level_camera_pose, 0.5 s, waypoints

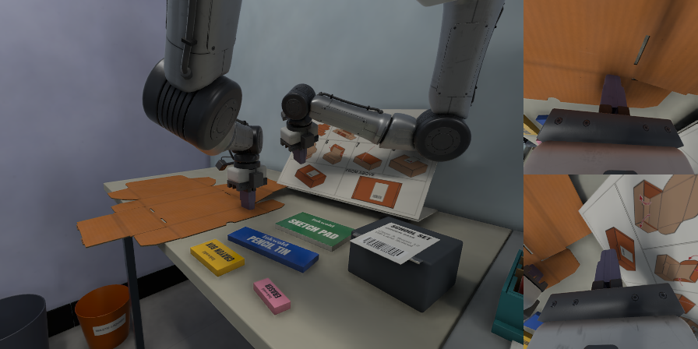R 113 133 783, 10 91 41, 87 -28 41, 0. L -35 245 687, 1 100 1, 77 -2 64, 0. Base. Camera 260, 0 23 97, 100 -1 0
R528533446510591541587472541000 L491561422501600501577498564000 B500500500

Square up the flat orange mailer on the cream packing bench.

R528533445510591541587472541000 L494561423501600501577498564000
